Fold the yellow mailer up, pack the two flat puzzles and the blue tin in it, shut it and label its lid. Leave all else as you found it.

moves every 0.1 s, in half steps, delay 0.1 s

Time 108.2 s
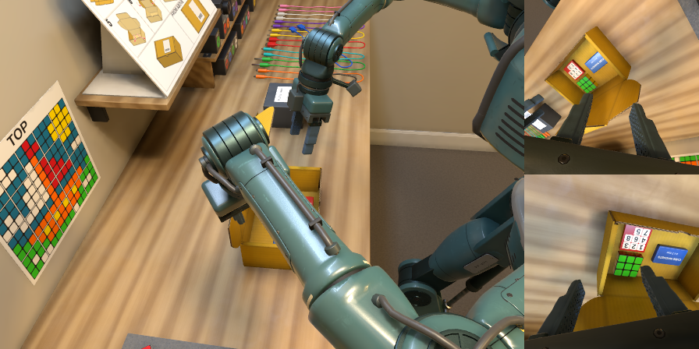C544 R516656440480597486532493405067e576594501 L492629365503592539410519462045e531585282

R496474542496464499500 L473512489511534511500
R490474536495466504500 L472518497513532513500
R486472532492466507500 L472520504515530514500
R484472528492466507500 L475524513515530514500
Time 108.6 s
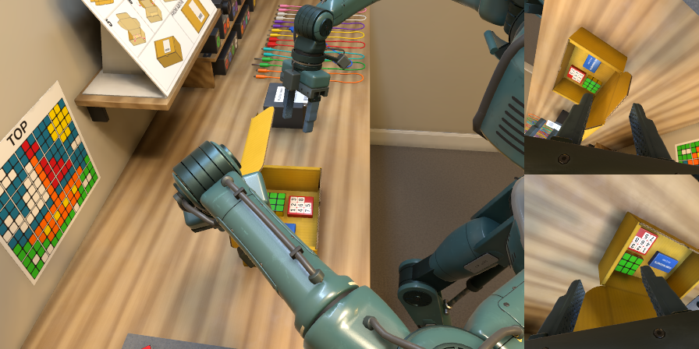C544 R515650448483596477556490418067e583591506 L485632363506589546402513487045e531588281

R479470527492464507500 L473528519515530514500
R478470526492464507500 L473530522515528514500
R477472523491466508477 L476528522513526513500
R477476520491466508500 L485516513508516509500
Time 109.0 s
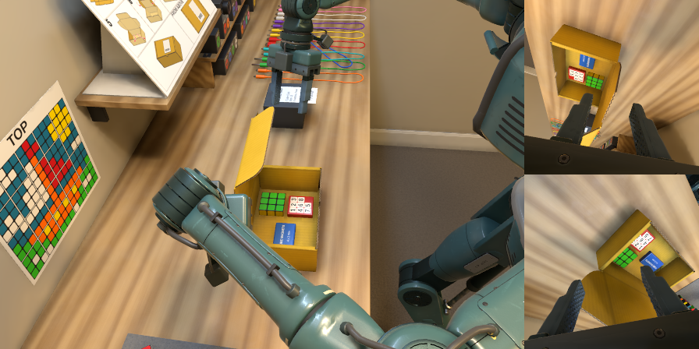C544 R510643454486593466576488436067e585591506 L480638368509584554401503511045e529594285

R475480516494466508500 L495506504502506504500
R470484510493466510500 L500500500
R468490506490468513500e479504489
R464498500489470514500e474504485 Le498492499
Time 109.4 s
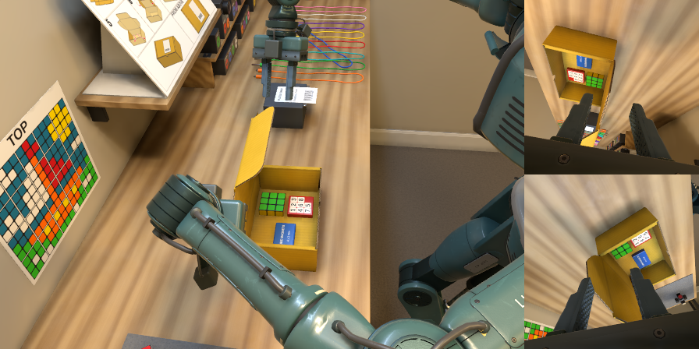C544 R504639457490590457591491459044e582591505 L478640369509583555401500516045e528596287

R461502495489470514500
R459506491487468513500
R460508492487470513500
R476504495494482508500
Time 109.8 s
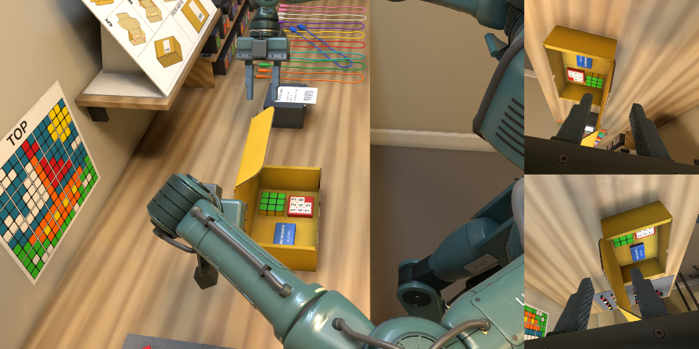C544 R495640456492584446598498482044e575594500 L478640369509583555401500516045e528595287

hold
R500500500
hold
hold
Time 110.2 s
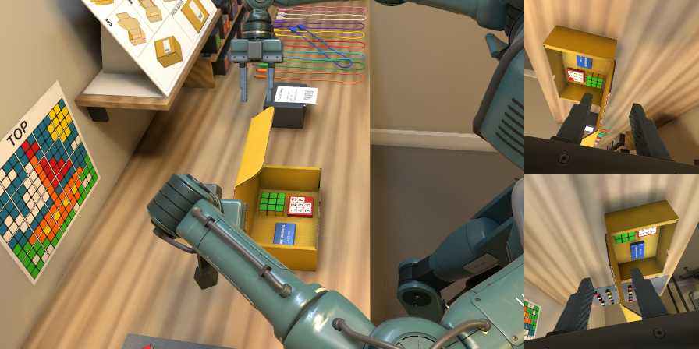C544 R493640456493583445599500487044e571595498 L478640369509583555401500516045e528595287

R500500500
R499516489499502502477 L503518512502500501477
R494548468 L507550533500500503500
R492568458502502501500 L512568544499500504500
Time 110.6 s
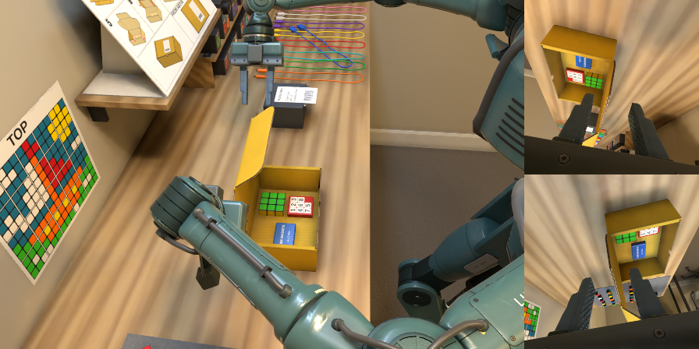C544 R493642455492583444599500487042e571596498 L478641370509583556401500516042e528596287

R492566461502502501500 L510566540501500506500
R496544472e496514492 L507544528
R500520487 L503518512
hold
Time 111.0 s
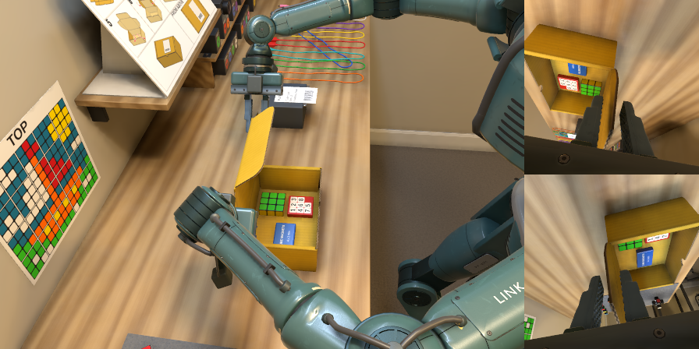C544 R492655447491583445599501486021e569601495 L481655378506583556401497516022e527602292

hold
R500498500500502500478 L501500498500500500478
hold
L500500500
hold
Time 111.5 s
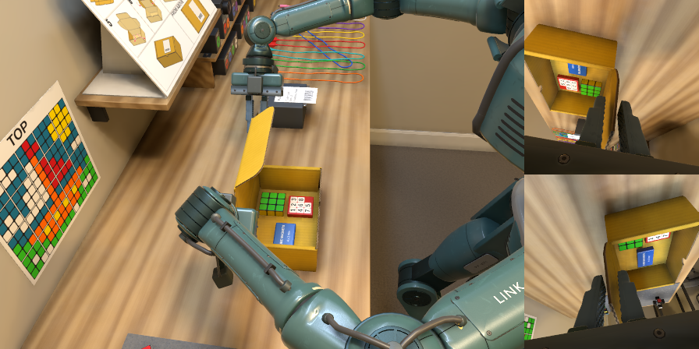C544 R492655446491583445599501485016e569601495 L481655378506583556401497516017e527602292

hold
hold
R502500501500508500500 L502500501502490501500
R507502500499522502500 L506500499500476503500
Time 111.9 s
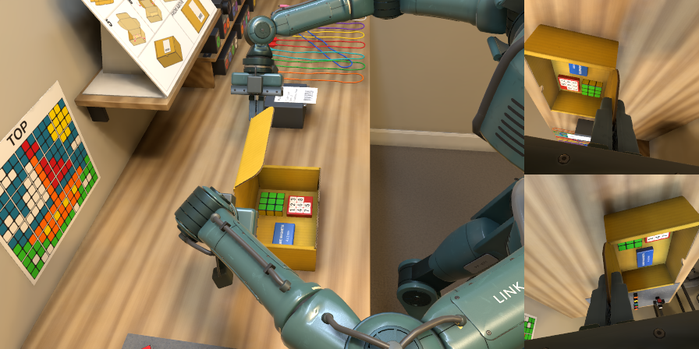C544 R492655446491583445599501485002e569601495 L481655378506583556401497516002e526602292

R511502499499532502500 L511502499500468503500
R512502497500536500500 L511502499502464501500e513484470
R512502497500536500500 L510502500502464501500
R511502496500536500500 L510502500502464501500
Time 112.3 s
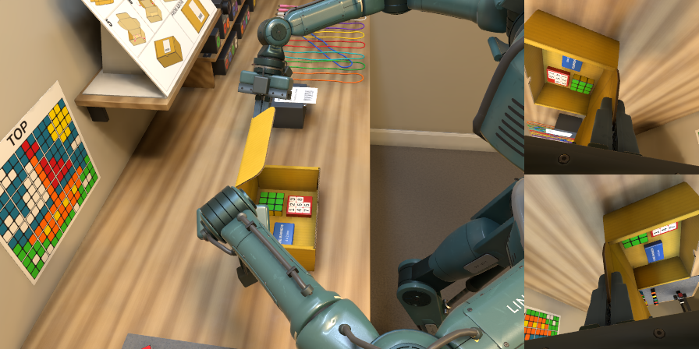C544 R493655446479583448594503467002e576601500 L482655378495582556400495497002e529600286

R510502497499536502500e525486517 L509502502500464500500
R508502496498536499500 L509502502501464498500
R509502494498536499500 L509504502501462498500
R509502494499538502500 L509502502502462501500
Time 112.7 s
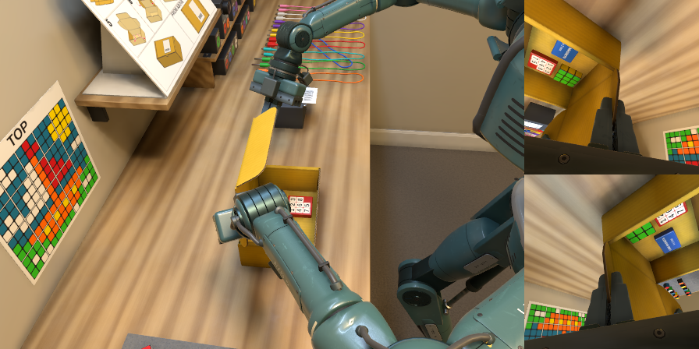C544 R496655445463582456580504440002e582598504 L485655379477581554406495467002e530598283

R509502494499538502500 L510504503503462500500
R508502493497536500500 L508504503501464498500
R506502495497536500500 L508504503501464498500
R505502494497536500500 L506504505501462498500
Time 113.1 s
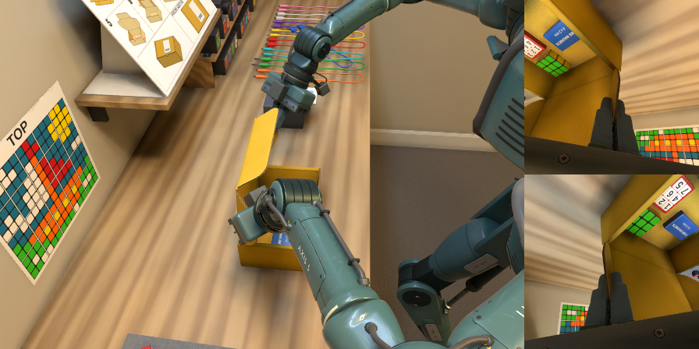C544 R498655443452581466563504422002e584598506 L487655380463580548417495445002e531600284

R505504494497538500500 L506504505501462498500
R506504492499538502500e489506494 L506504505501462498500
R505504494499536502500 L506504505503462500500
R503504492497536500500 L505502506504462498500
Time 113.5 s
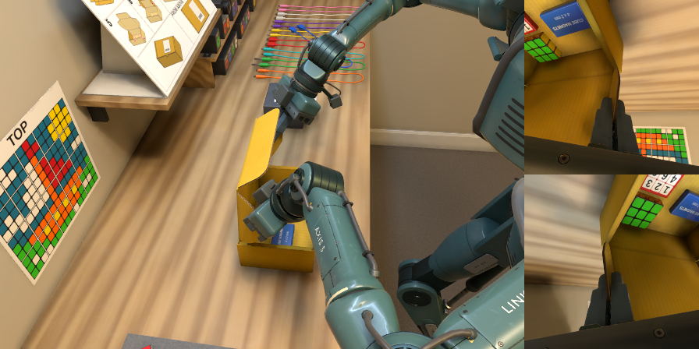C544 R499655441442579481536504407002e583599505 L489655381449578536438495422002e529604288

R500504493497538500500 L504502505502462497500
R500504493497538500500 L502502507502464497500e485510539
R500504493496538502500 L504502508504464498500
R500504493498538503500 L504504508503462500500
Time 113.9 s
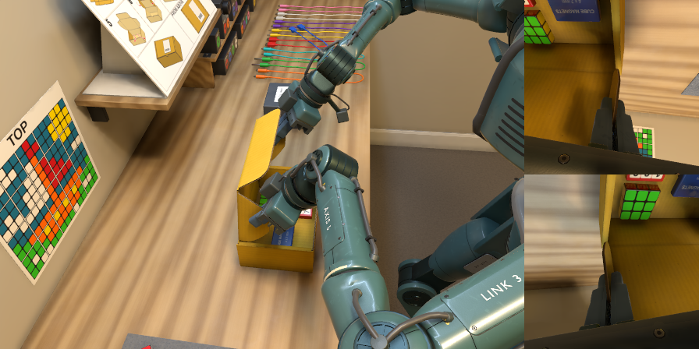C544 R500655439438578496509502400002e578603501 L490655383441577523461498408002e526607296

R500504493498538503500 L502504507504462498500
R500504493496538502500 L502502507504464498500
R504506495498528509500 L505506504504470505500
R511512499503514522500e504520495 L511512499505484519500e502514514
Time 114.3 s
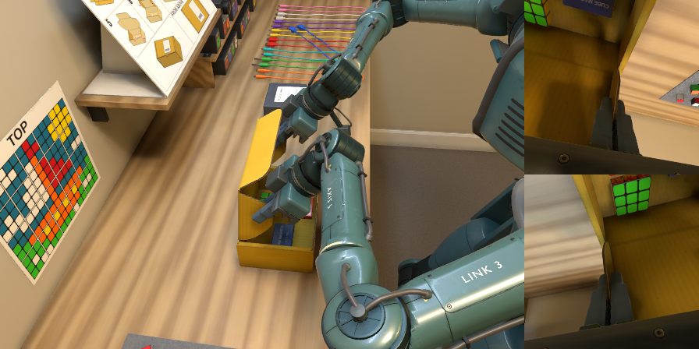C544 R500656437437577510484500401002e572608495 L491655385436576510485500401002e524611306

R520518500504506531500e519526505 L519516495507496528500
R522520501504502534500e524532505 L520518493505498529500
R520522503504502534500 L518520493504498531500
R518522503504502534500 L518520493504498531500
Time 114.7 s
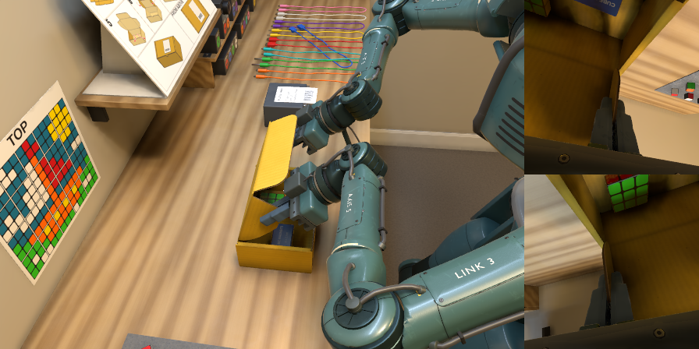C544 R503658436425564517476497403002e574613495 L494657385423563507494503400002e525616308

R518524503504502534500 L518522493505498529500
R516526502504504534500 L515524494505498529500
R515526504504504534500 L512524494506498532500e512528514
R512528504504502534500 L511524496506498532500e511526519
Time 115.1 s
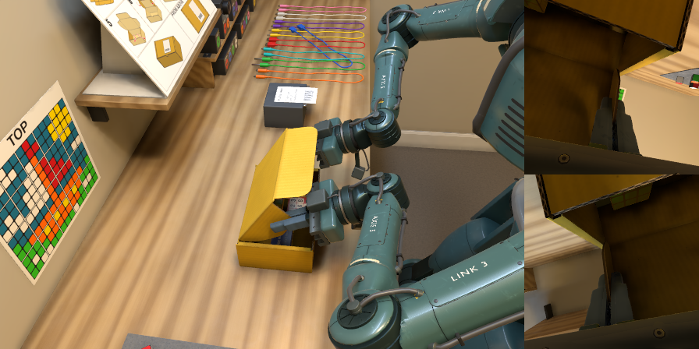C544 R507662435410538519477495403002e579622494 L499662385408537509492506400002e528623310

R512528504504502534500 L509526494506498532500
R512530504504502534500e506534479 L509526494507498530500
R508524503503502525500 L506520495505498524500e521534509
R504514505 L501512496
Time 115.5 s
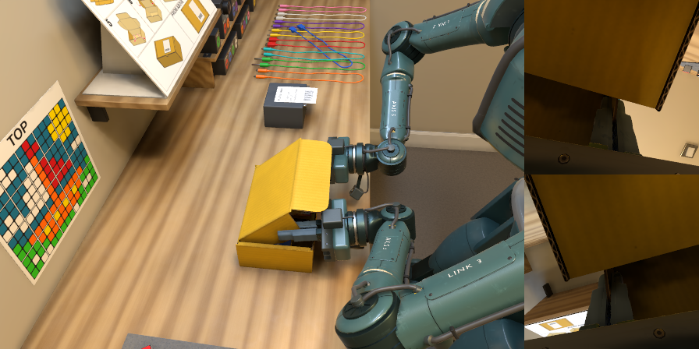C544 R510667434403512520479493402002e581630490 L501667384401511510490508401002e531630315

R501506506499502502500
L497502498
hold
R500502507498502496500 L497500498499500494500
R497498508500500487500 L495494496495502486500
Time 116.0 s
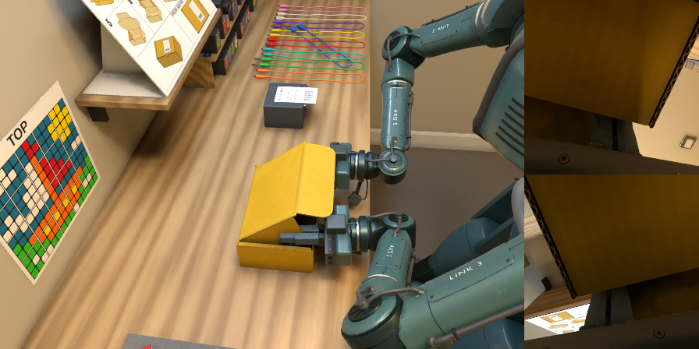C544 R510668434402507520480492402002e581631489 L502668384401506510490508401002e533632315

R497494508502498481500 L492490497493504482500
R496492509502496481500 L492490497493504480500
R496492509502496481500 L492490497493504480500
R494494508501496483500 L492490497492504481500
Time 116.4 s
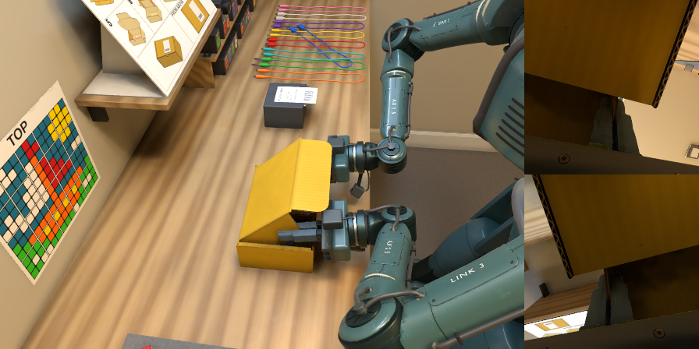C544 R510666435403518517482496402002e581627492 L501666384402517512488504401002e531629312

R494494508499496482500 L491490496493504482500e486472482
R494494508500496480500 L490490497493504480500
R491492508500496477500 L488488496493504477500
R487490510501496473500e492458517 L485486496491506473500
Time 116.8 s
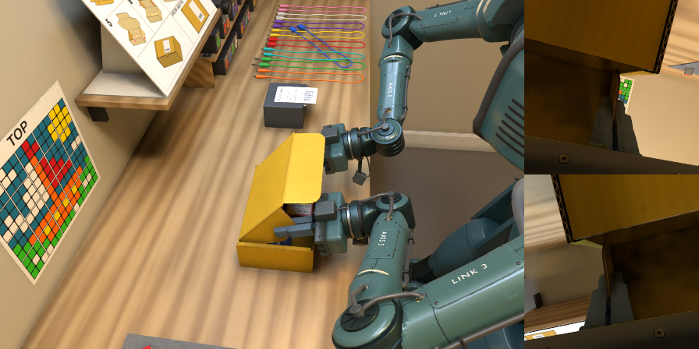C544 R509663435406531514485500401002e581622496 L499663384406531514485500401002e528623309

R490492510500496477532 L487488497493506477500
R497498508500500487500 L494496498497502488500
hold
hold
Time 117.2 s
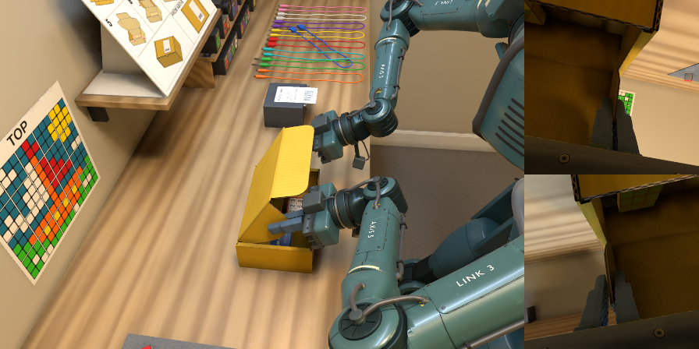C544 R507661437412545512488502401013e580615498 L497661383412545516481498402002e527618305

R498500499
hold
R522508494497502500500
R561524486494506501500
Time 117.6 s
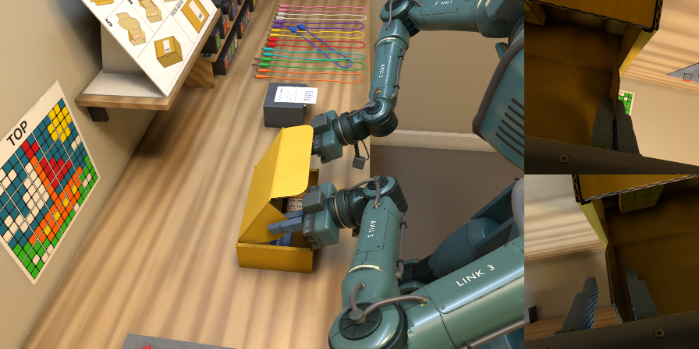C544 R507661437412546512488502401034e580615498 L497661383412545516482498402002e527618305

R575530504496506499500
R556520543496500495500e553482536
R529506570499492489500e569442555
R508492579501486486500e574426554
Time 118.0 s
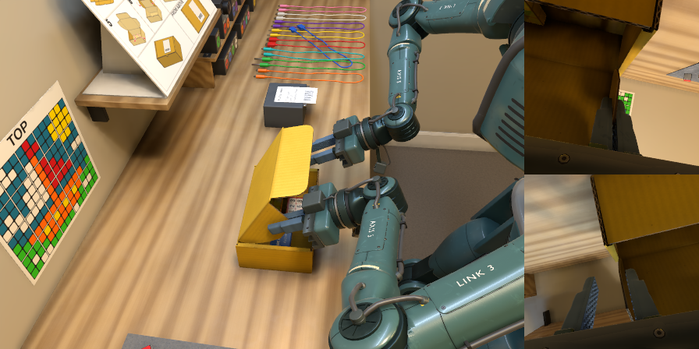C544 R520666440413547512485499401034e588617502 L497661383412545516481498402002e527618305

R489480567505484481500
R476472545508482473500
R469466527510480470500
R467462523512480471500
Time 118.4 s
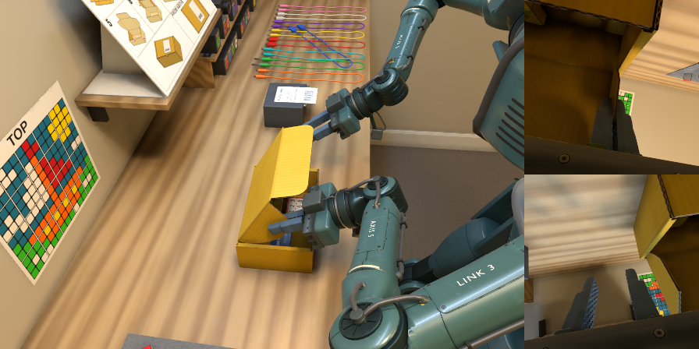C544 R518662454420560504498503400034e600602510 L497661383412545516482498402002e527618305

R470460523509482472500
R471462521510482470500
R476460512512480471500
R484458498512476474500
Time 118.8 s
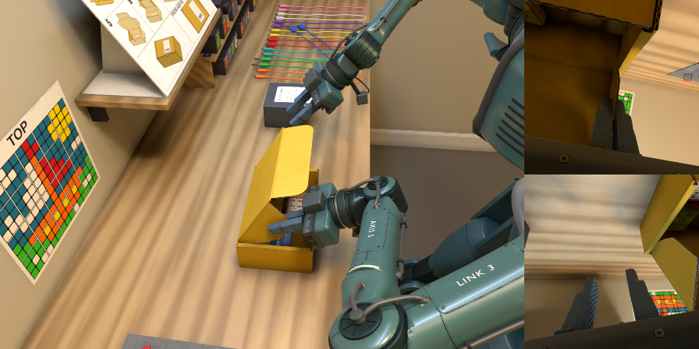C544 R512655458432574499512509401034e598591511 L497661383412545516481498402002e527618305

R491458486514474478500
R497456478515472481500
R498454476515472481500e467462484
R498456476515474481500e463460482
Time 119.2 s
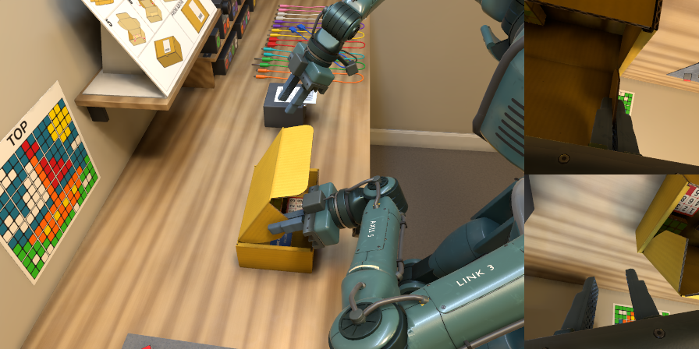C544 R509644456449586496535516408034e591584509 L497661383412545516481498402002e527618305

R497456475515474481500
R495454476515472481500
R498456476515472481538
R499460472513472483500
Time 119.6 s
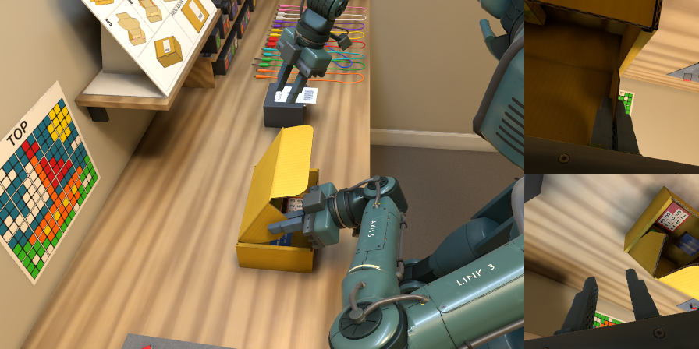C544 R508633451463593497556520420034e583576504 L497661383412545516481498402002e527618305

R497470458511472483500
R494484435508470483500
R492494421505468484500e440484449
R493500417503468482500e439484441
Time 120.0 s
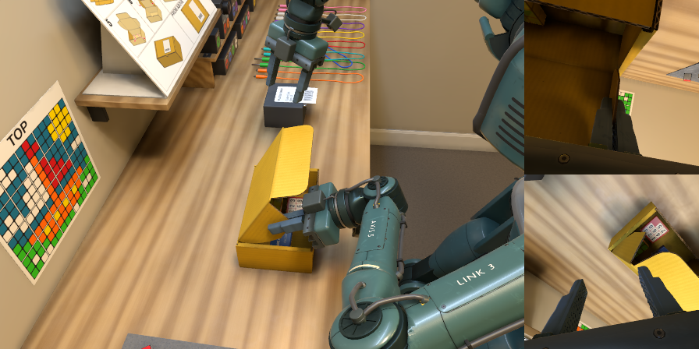C544 R508627441476597498575517436066e572571497 L497661383412545516481498402002e527618305

R495500418503470482500
R496500416502470484500
R496502416502468484500
R496502416503468482500
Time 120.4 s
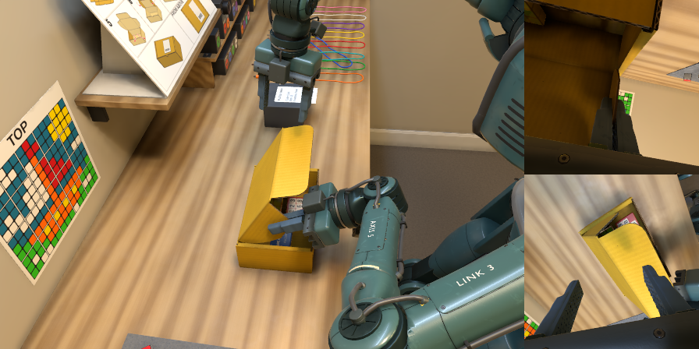C544 R507626422490599496590507457072e559569483 L497661383412545516481498402002e527618305

R493500417503468482500
R493500417502468484500e459500416
R497500438501476488500
R499500472
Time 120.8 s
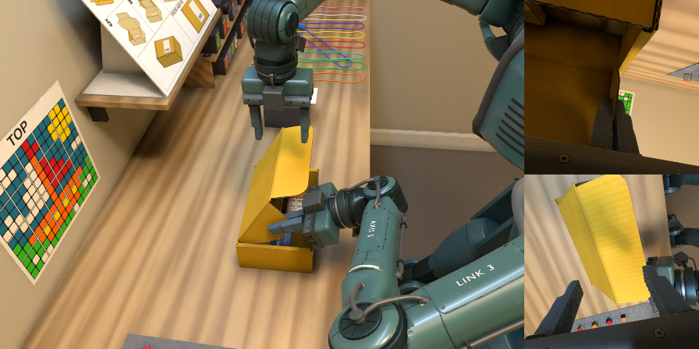C544 R505626404505600498598495481072e548570465 L497661383412545516481498402002e527618305

R501500496500498500500
R499500502
hold
R494516498
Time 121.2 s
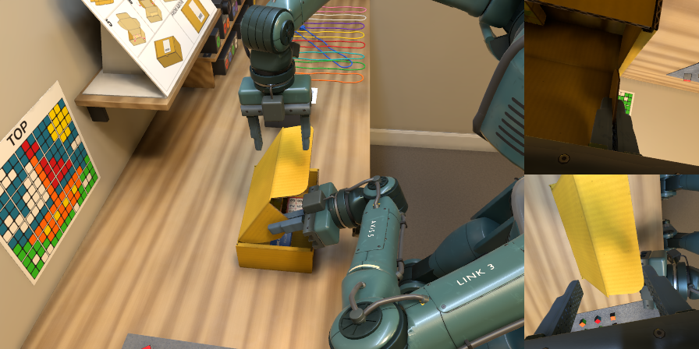C544 R505626400507600499599493485072e547570461 L497661383412545516481498402002e527618305

R488546493
R484562491
R484558491
R489538494 L500500500501500498532
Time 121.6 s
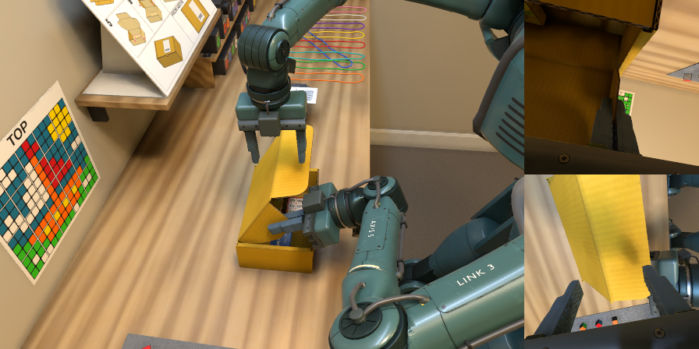C544 R503635399507600499599493485072e545574459 L497661383412545516481498402002e527618305

R495518496
hold
hold
hold
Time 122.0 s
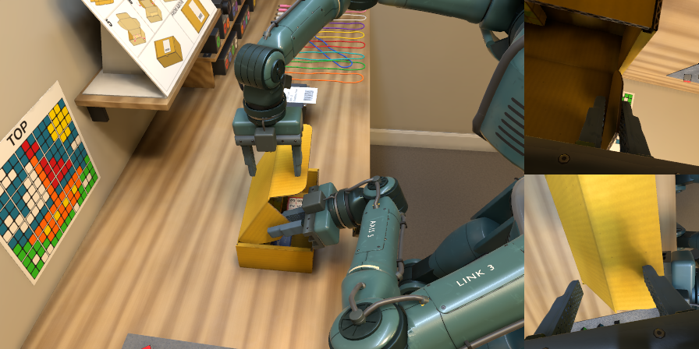C544 R502640398507600499599493485072e544578457 L497661383412545516481498402022e527618305

hold
L522508497501496498500
L563524493506492499500e512536517
L567526471505494496500e515528494
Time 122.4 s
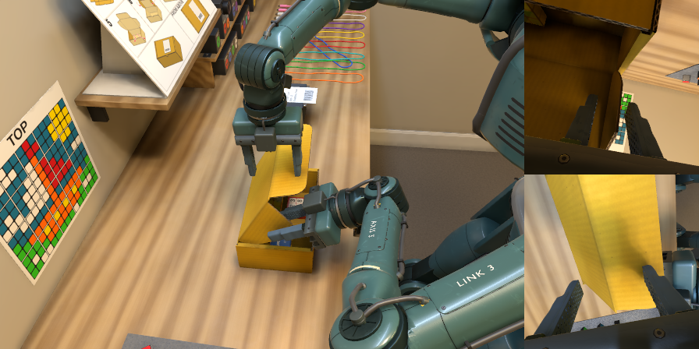C544 R502640398507600499599493485072e544577457 L499662383412546515483499402034e527619305

L530514435500502493500e516490437
L490504417500510487500e519454396
L467500427502512481500e524438393
L458498450502510474500e523438414
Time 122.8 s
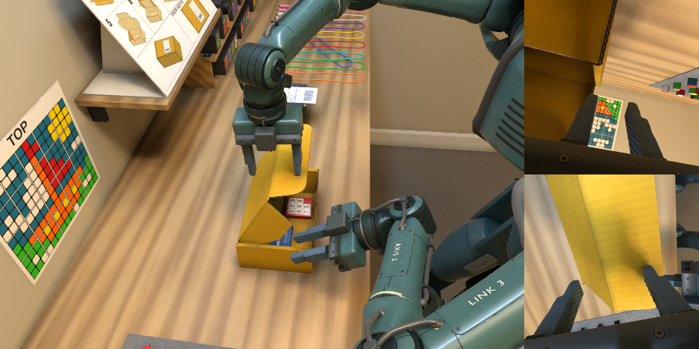C544 R502640398507600499599493485072e544578458 L507665371415550517481502402034e531618293

L453496472504506468500e514440443
L453496486507504465500
L450494492508506463500
L450494492508506463500
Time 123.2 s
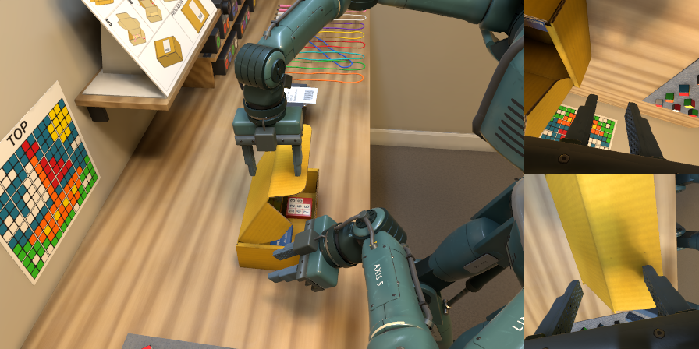C544 R502640398507600499599493485072e544578458 L498665364428565523477509403034e535605279

L452496494510504464500
L456500499511506463500
L461502508512508464500
L465504516514508465466
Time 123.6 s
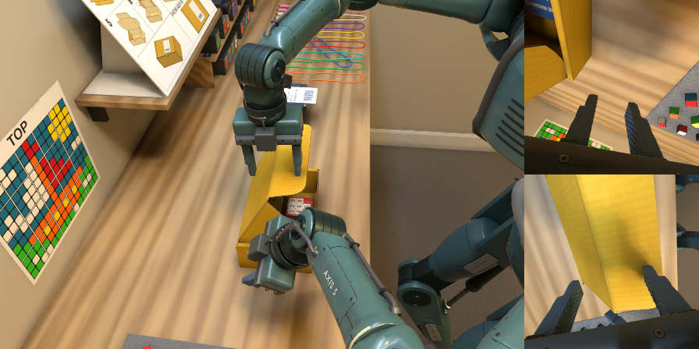C544 R502640398507600499599493485072e544578458 L486664362452582531478523405034e534596277

L467508520514508465500
R500500500 L467510523514510465500
L467510523514510468500
R512516497e502496504 L473510529516510469500
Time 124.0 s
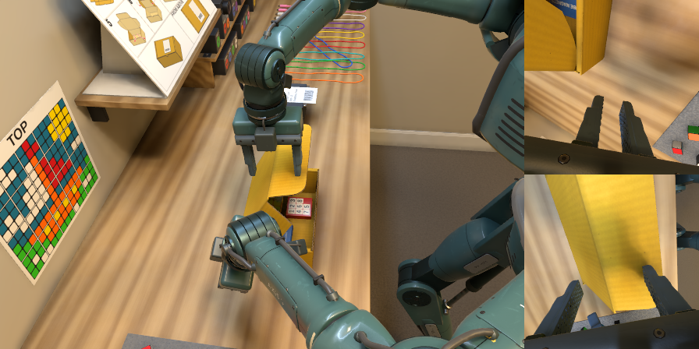C544 R502640398507600499599493485072e544578458 L478665366477588543480539410016e530596283

R536544495 L480516535519510469500
R545560494500500500497 L490524546523508473500
R538560494 L499532557528508476500
R524546495 L506536565527506481500
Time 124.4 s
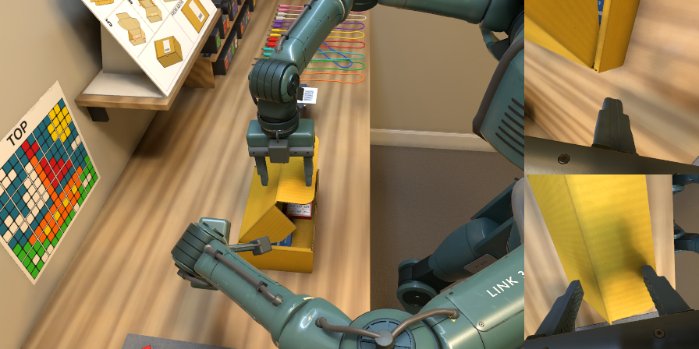C544 R508648397507600499599493485069e545580460 L473669374501583556485556418000e526604294

R514534498 L509540570522504484500e496548565
R506526499499500504492 L516538568514504488500e497534560
R500522500501500511500 L522532560506502495500e501524541
R497516500503500512500 L521522541e500510520
